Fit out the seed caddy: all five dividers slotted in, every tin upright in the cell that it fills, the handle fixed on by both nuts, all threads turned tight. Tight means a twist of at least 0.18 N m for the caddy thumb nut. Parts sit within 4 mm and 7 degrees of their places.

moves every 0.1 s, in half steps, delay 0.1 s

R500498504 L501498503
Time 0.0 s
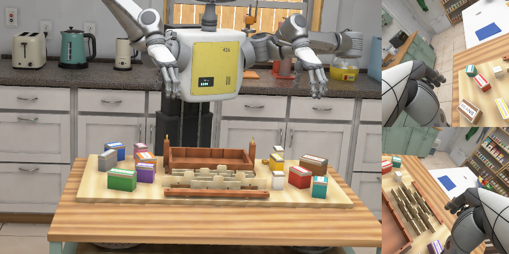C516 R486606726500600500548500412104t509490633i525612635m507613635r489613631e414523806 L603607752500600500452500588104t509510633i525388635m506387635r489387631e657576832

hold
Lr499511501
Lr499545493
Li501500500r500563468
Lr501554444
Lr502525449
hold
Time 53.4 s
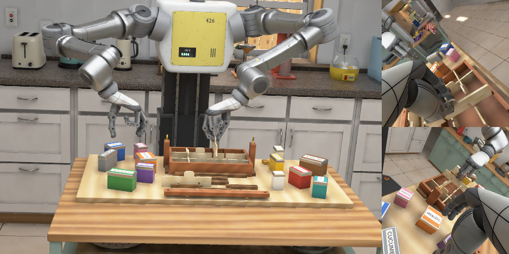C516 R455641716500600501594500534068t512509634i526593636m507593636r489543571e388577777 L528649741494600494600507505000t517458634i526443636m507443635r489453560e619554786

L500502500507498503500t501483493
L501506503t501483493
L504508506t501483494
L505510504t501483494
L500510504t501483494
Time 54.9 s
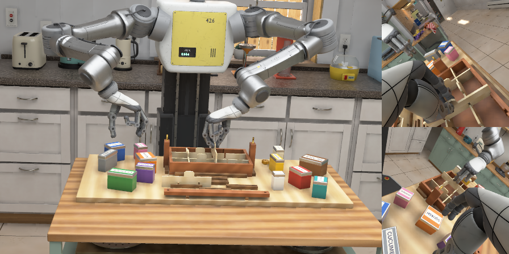C516 R455641716500600501594500534068t512509634i526593636m507593636r489543571e388577777 L528654741492600502599508508000t517458634i526443636m507443635r489453560e619564786

L502508501t500483494
L503512503t500483494
L503516503t500483493
L501520503t500483493e491518496
L501520503t500483493e491518496
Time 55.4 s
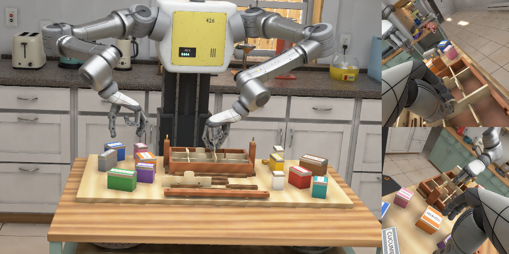C516 R455641716500600501594500534068t512509634i526593636m507593636r489543571e388577777 L528657741491600504599508508000t517458634i526443636m507443635r489453560e618567786

L501516503t500483494e493514497
L501512503t500483494
L501506503t500483494
Lt500483493
Lt500483493
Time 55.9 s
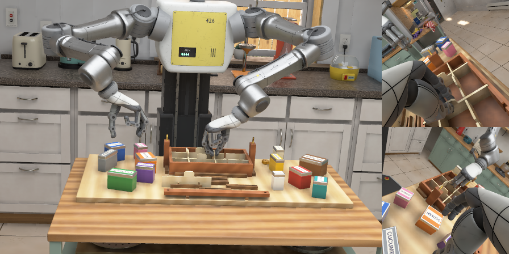C516 R455641716500600501594500534068t512509634i526593636m507593636r489543571e388577777 L528661741491600504599508508000t517458634i526443636m507443635r489453560e617569785

Lt500483493
Lt500483494
Lt500483494e503522503
Lt500483494e507534508
Lt500488496i498507498m500505498e510542511
L503498503t500496499i500502499m500501499
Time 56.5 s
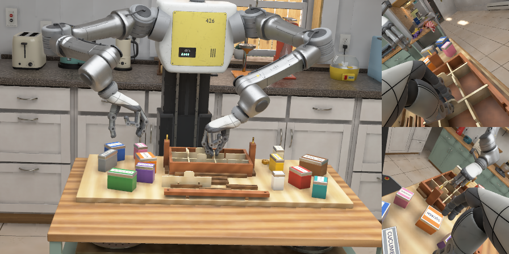C516 R455641716500600501594500534068t512509634i526593636m507593636r489543571e388577777 L528661741491600504599508508000t517458634i526443636m507443635r489453560e618572786

Lt500501500i500499500m500499500
hold
L501496503t500501500i500499500m500499500
L501486503i500499500m500499500
L501474503t500503500i500496500m500497500
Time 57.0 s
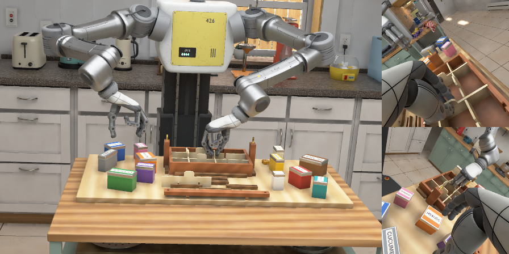C516 R455641716500600501594500534068t512509634i526593636m507593636r489543571e388577777 L528661741491600504599508508003t517460634i526442636m507441635r489453560e619574787

L499460502t499506500i500492500m500494500r500502503
L499452497500496500500m500494500r500503507
L496464489500488500500t500503500i500496500r500503507
L491482481500478500500r500501506
L487494472498468499500t500499500r500500504
